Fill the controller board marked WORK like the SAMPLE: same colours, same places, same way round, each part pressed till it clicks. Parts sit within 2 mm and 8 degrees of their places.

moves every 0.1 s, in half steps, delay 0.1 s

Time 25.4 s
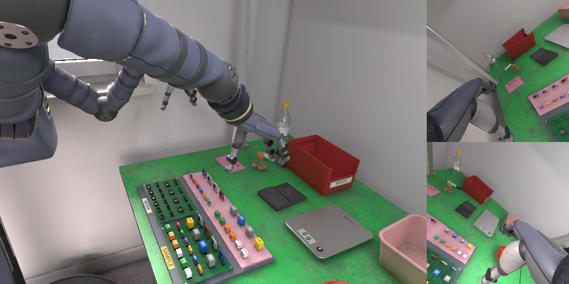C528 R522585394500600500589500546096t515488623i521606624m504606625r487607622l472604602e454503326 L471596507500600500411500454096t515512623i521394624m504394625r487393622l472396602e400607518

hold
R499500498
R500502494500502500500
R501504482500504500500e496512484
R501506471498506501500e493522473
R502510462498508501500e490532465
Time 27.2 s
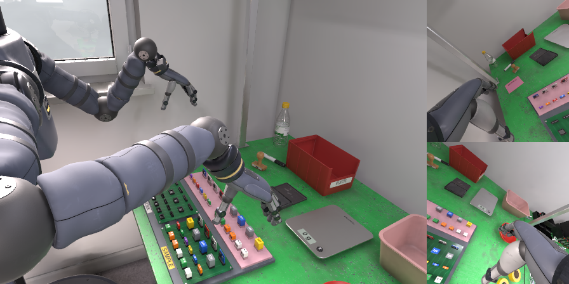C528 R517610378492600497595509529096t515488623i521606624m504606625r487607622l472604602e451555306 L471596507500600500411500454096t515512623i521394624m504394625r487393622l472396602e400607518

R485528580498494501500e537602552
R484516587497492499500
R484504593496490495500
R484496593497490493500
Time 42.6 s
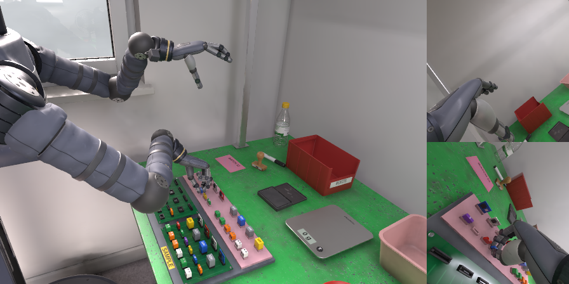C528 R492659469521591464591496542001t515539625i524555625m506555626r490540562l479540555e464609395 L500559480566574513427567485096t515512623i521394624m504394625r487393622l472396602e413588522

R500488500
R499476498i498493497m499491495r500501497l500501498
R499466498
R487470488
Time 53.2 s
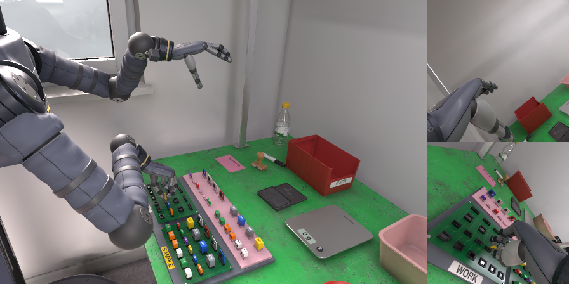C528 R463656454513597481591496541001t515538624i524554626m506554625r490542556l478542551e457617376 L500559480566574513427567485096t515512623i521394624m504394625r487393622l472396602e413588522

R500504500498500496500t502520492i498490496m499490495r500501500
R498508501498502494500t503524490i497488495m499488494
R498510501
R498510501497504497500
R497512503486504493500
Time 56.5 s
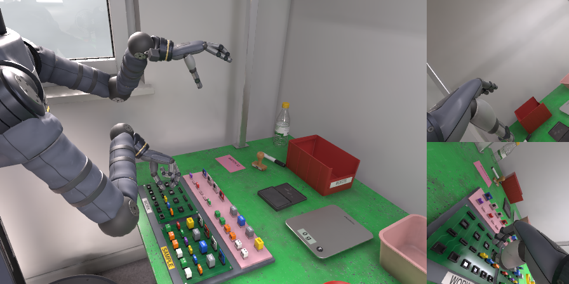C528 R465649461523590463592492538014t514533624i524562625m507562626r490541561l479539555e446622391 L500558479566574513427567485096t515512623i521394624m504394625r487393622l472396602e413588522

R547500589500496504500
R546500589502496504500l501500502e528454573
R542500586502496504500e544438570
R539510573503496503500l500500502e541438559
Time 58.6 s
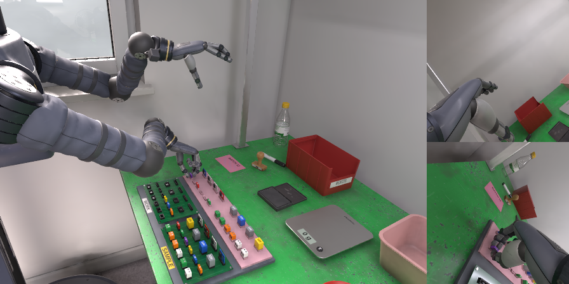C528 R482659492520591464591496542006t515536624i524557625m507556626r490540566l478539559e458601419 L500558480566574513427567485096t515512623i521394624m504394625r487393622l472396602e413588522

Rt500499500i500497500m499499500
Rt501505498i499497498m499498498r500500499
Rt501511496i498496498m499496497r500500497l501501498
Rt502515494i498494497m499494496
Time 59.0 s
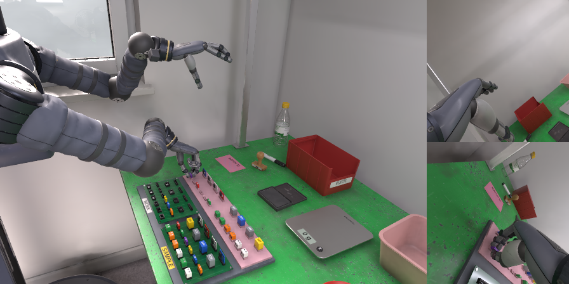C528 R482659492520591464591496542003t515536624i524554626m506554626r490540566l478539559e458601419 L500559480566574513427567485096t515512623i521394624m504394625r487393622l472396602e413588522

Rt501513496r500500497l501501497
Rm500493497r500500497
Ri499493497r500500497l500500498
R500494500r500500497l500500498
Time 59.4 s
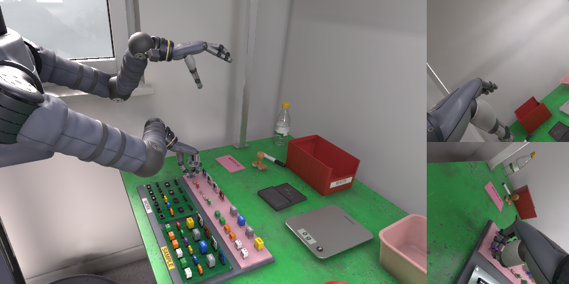C528 R482659492520591464591496542001t515538624i524554625m506554625r490540562l479540556e458601419 L500559480566574513427567485096t515512623i521394624m504394625r487393622l472396602e413588522

R500486500r500500497l500500498e512488502
R497476499e517482499
R497462497i498494498r500501498l500501498
R489462483
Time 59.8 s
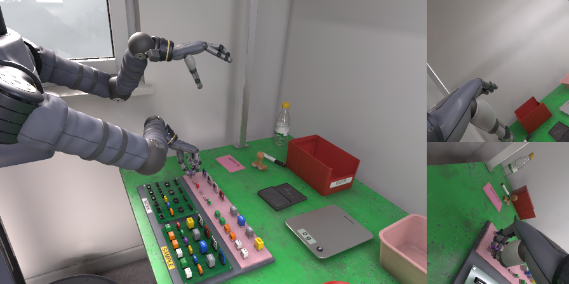C528 R482657492520591464591496542001t515538624i524554625m507554625r490540559l479540554e460599419 L500559480566574513427567485096t515512623i521394624m504394625r487393622l472396602e413589522

R470478458
R451492434r499501499l500501498
R440498419
R438500413500500500500e511526437
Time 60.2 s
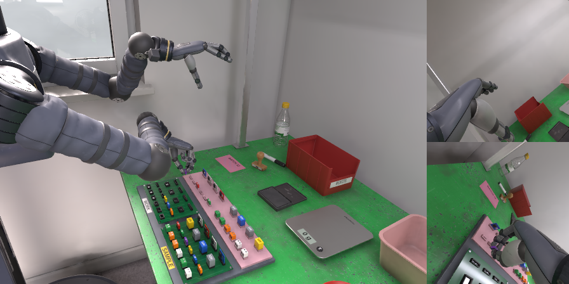C528 R476651484520591465591496542001t515538624i524554625m507554625r490541557l478541552e464600412 L500559480566574513427567485096t515512623i521394624m504394625r487393622l472396602e413589522

R440502417503500501500m499493496r500501499e510524440
R449506428508502503500e505524439
R459510441514502507500e502522436
R475514461519500509500
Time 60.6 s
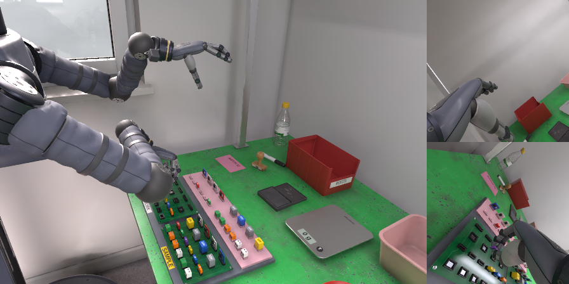C528 R463652467519593468591495542001t515538624i524554625m507554625r490542556l478542551e466606398 L500559480566574513427567485096t515512623i521394624m504394625r487393622l472396602e413589522

R490518480519500509500
R498516494514500507500
R500510500506500504500
hold
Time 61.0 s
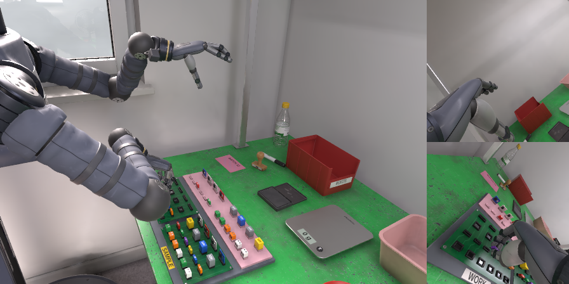C528 R460655462514597480591496541001t515538624i524554625m507554625r490542556l478542551e466609388 L500559479566574513427567485096t515512623i521394624m504394625r487393622l472396602e413588522

R500502500
hold
hold
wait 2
R499506503t502519492i498491496m499490495r500501500
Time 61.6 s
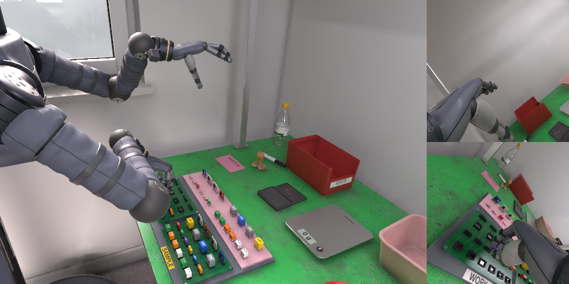C528 R460656462513597481591496541001t515538624i524554625m507554625r490542556l478542551e465609387 L500559480566574513427567485096t515512623i521394624m504394625r487393622l472396602e413588522

R499512503497502499500t502523490i498489495m499488494
R498512501t502524490
R498510501497502497500t502523490
R497510503486504493500i497489496m497487493
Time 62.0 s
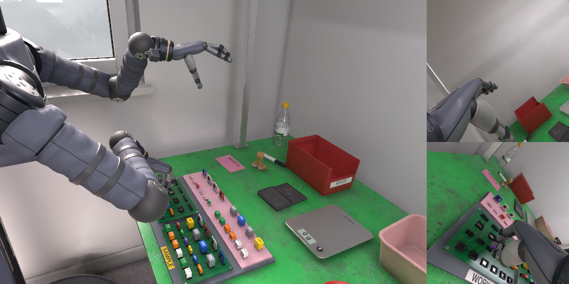C528 R460658462513597479591496540000t515539624i524553625m508554625r490543556l478542551e465610388 L500559480566574513427567485096t515512623i521394624m504394625r487393622l472396602e413588522

R494512507474506489500
R494512507474506489500
R495514504477504492500
hold
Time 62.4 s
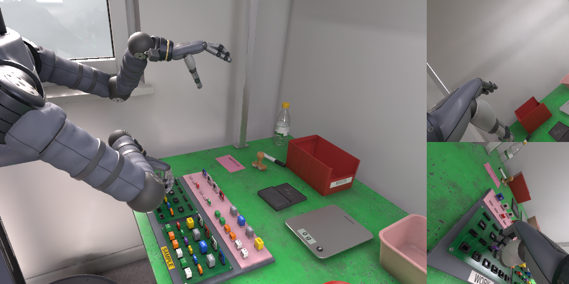C528 R459659463519591464593495537000t513539624i524554625m503554625r490543556l478542551e461610397 L500558480566574513427567485096t515512623i521394624m504394625r487393622l472396602e413588522

R498510496496500500500
hold
R498510496498500501500
Rt506527487i496485493m502484491
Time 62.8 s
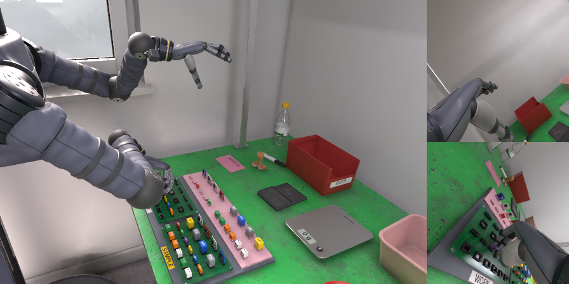C528 R459659464520590461593495537000t513539623i524554625m503554625r490543556l478542551e460610400 L500559480566574513427567485096t515512623i521394624m504394625r487393622l472396602e413588522

R498510496499500498500t509540476i494478489m501478486l500500501
R498512494500500496500t509542474i494477488m501477485
R498518494501500497500t509542473
R496524495
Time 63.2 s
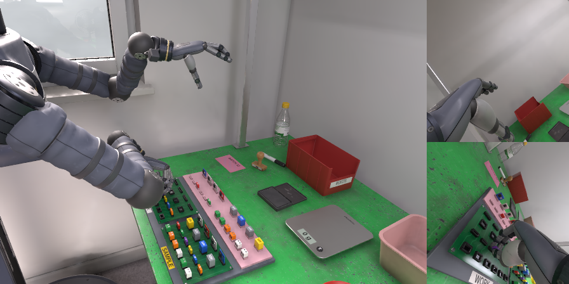C528 R459659463523589462593492537000t513540623i524553625m506554625r490543556l478542551e460610400 L500559480566574513427567485096t515512623i521394624m504394625r487393622l472396602e413588522

R495528493
R496530491
R496528491
hold
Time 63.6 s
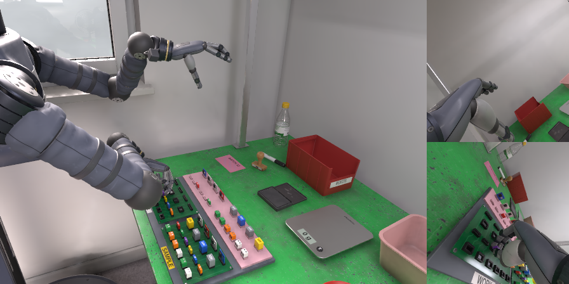C528 R459660463524590462593491537000t512541622i523553625m506555625r490543556l478542551e459611400 L500558479566574513427567485096t515512623i521394624m504394625r487393622l472396602e413588522

hold
hold
R498514496t505523490i498488495m500487494e503498501
R500502500t501500500i500499500m500499500
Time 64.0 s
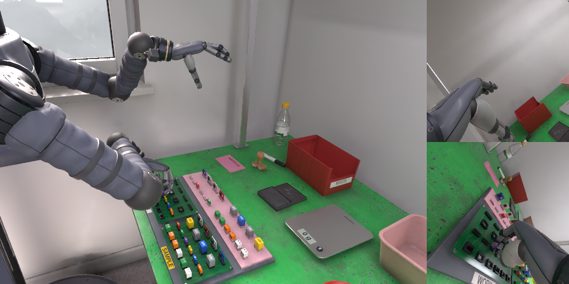C528 R459660463524590462593491537000t512541622i523553625m506556626r490543556l478542551e459611400 L500558479566574513427567485096t515512623i521394624m504394625r487393622l472396602e413589522

R500498500t500499500i500501500m499501500
R498494501t500498500i499503500m499502500e509490505
R498482501t500498499i500503499m499503499e539452525
R502466499t501495500i500505499m500505499r500499502l500499501e556422537
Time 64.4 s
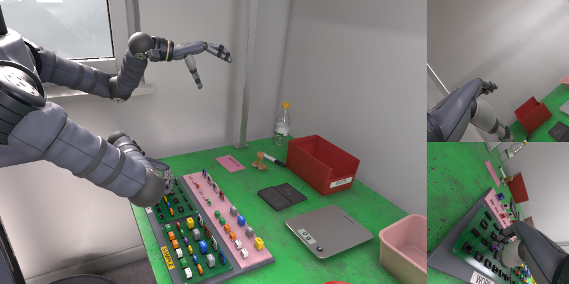C528 R459659463522590461593493537004t512538623i524556626m506558626r490543556l478542551e461609401 L500559480566574513427567485096t515512623i521394624m504394625r487393622l472396602e413589522

R514452497t502494501i500505500m500503499r500500504l501497503e555420527
R526450494r500499504l500499503e547432509
R550466486501498502500t502498501l501499505e544448482
R574484480502496504500m501500500r500497504l501499504e543460456
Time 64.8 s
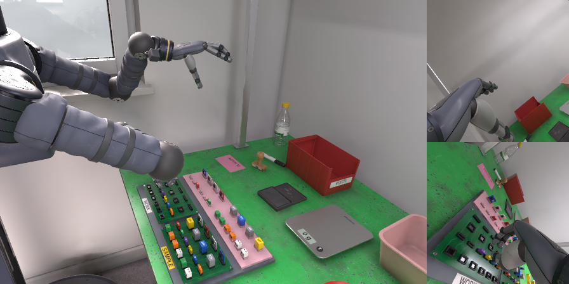C528 R463650463523590462592493537014t514533624i524561625m506562625r490542560l478540554e472594406 L500559480566574513427567485096t515512623i521394624m504394625r487393622l472396602e413588522

R591496475r500498504l501499504
R598500475502498504500l500500502
R600500474502496504500r500500502
R596500476502496504500r500500502l500500501
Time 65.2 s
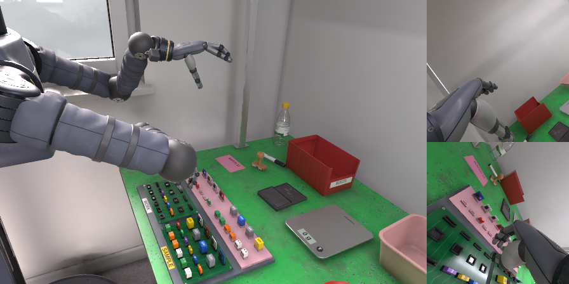C528 R482649457521591463592495539014t514532624i524562625m507562625r490540564l479539559e480587395 L500559480566574513427567485096t515512623i521394624m504394625r487393622l472396602e413588522

R580510480503496501500e517478458
R561522486503498501500
R536536492
R516544496
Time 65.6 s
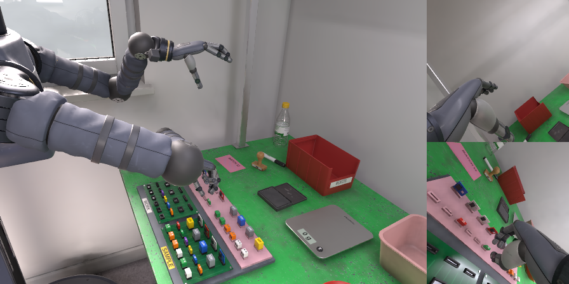C528 R498652454520591464591496541014t514532624i524562625m507562625r490540566l479539560e484582386 L500559480566574513427567485096t515512623i521394624m504394625r487393622l472396602e413589522

R504536498
R502522499
R500512500
R500506500
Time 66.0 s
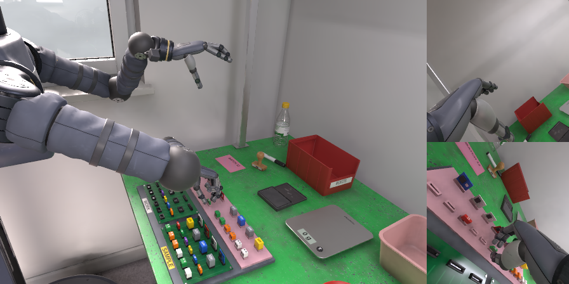C528 R500659453520591464591496541014t514532624i524562625m507562625r490540566l479539560e483586386 L500559480566574513427567485096t515512623i521394624m504394625r487393622l472396602e414588522

R498502501
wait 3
R500500500
hold
hold
Rt500504500i500495500m500495500
hold
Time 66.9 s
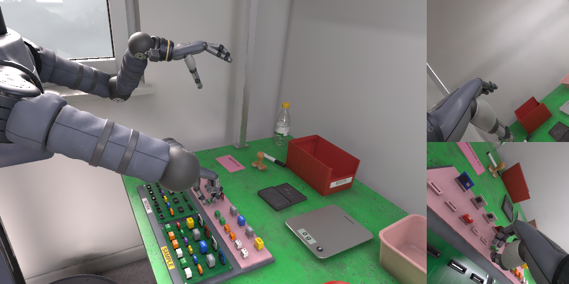C528 R499659453520591465591496541014t514532624i524562625m507562625r490540566l479539560e482586386 L500559480566574513427567485096t515512623i521394624m504394625r487393622l472396602e413589522

Rt500504500i500495500m500495500
Rt500504500i500495500m500495500
Ri500495500m500495500
Rt500499500i500497500m500499500
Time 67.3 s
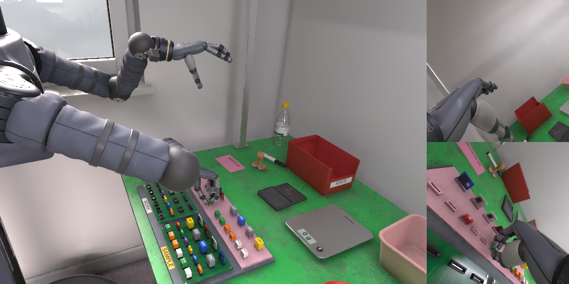C528 R499659453520591465591496541004t515537624i524556626m507556625r490540566l479539560e482586386 L500559480566574513427567485096t515512623i521394624m504394625r487393622l472396602e413589522

Rt501505498i499498498m499498498r500500499l500500499
Rt502511496i499496497m499496497r500500497l501500497
Rt502515495i498494497m499494497
Rt501513496r500500497l501501497
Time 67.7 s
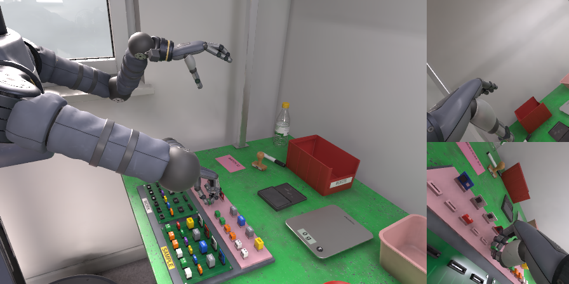C528 R500659453520591465591496541002t515538624i524555625m506554625r490540565l479539559e482586386 L500559480566574513427567485096t515512623i521394624m504394625r487393622l472396602e413589522

Rr500500497l501500497
Rr500500497l500500498
R500496500r500500497l500500498
R500488500r500500497l500500498
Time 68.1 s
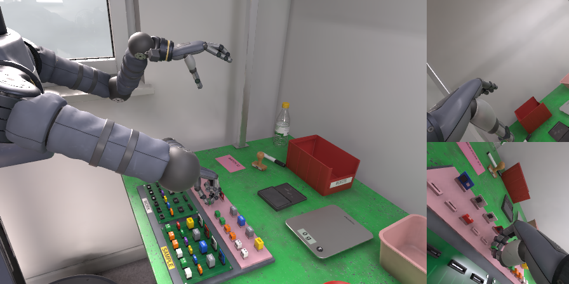C528 R499659453520591465591496541001t515539624i523555625m506555625r490540561l479539555e482586386 L500559480566574513427567485096t515512623i521394624m504394625r487393622l472396602e413589522

R500476500
R500462500r500501498l500501498e510478494
R483462505e509480505
R455476516
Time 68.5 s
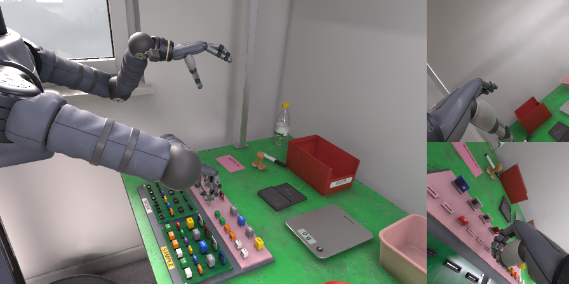C528 R499654453520591465591496541001t515539624i523555625m506555625r491540558l479540553e483584385 L500559480566574513427567485096t515512623i521394624m504394625r487393622l472396602e413588522

R427492528r499501499l500501499
R409498536
R401500539
R401500539r500502499e468524565
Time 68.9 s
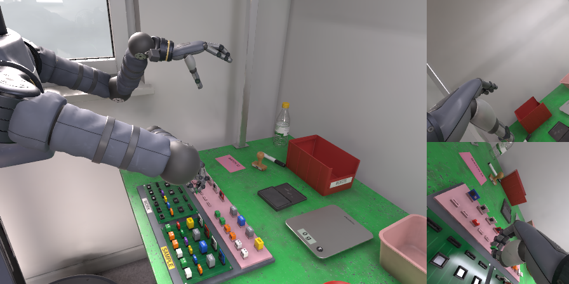C528 R486651458520591465591496541001t515539624i523555625m506555625r490541557l478541551e481586392 L500559480566574513427567485096t515512623i521394624m504394625r487393622l472396602e414589522

R405500537e467522561
R408502534503498501500e464524554
R421506528509500505500e471524534
R441510520516500508500
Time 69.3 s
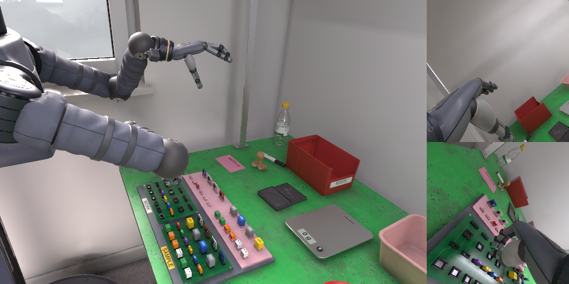C528 R465651466520592466591496542001t515539624i523555625m506555625r490543556l478541551e474591405 L500559480566574513427567485096t515512623i521394624m504394625r487393622l472396602e413588522

R465514510519500509500
R487516501519500509500
R499514498516500508500
R502510499
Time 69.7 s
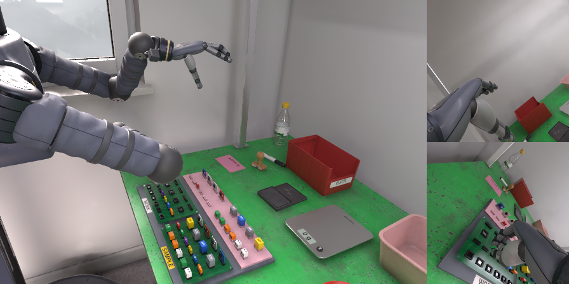C528 R456654470515596478591496541001t515539624i523555625m506555625r490543556l478541551e472595404 L500559480566574513427567485096t515512623i521394624m504394625r487393622l472396602e413589522

hold
hold
hold
R499500498t500511496l500501500
